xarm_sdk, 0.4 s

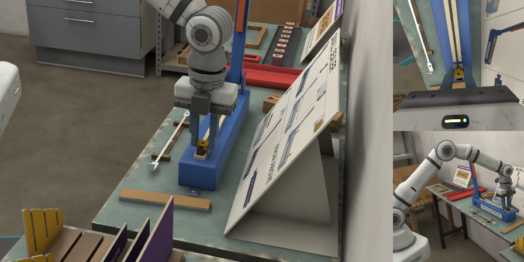R 620 -304 87, 0 0 -100, 93 -37 0, 25. Base. Camera 506 -1198 592, 10 88 -47, 100 -9 4
arm.set_servo_cartesian([619.9, -304.4, 87.0, -179.7, -0.1, 68.3])
arm.set_gripper_position(190)
base.move(0.0, 0.0, 0.0)

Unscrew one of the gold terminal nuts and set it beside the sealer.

arm.set_servo_cartesian([615.5, -304.5, 86.7, -179.9, -0.5, 119.5])
arm.set_gripper_position(151)
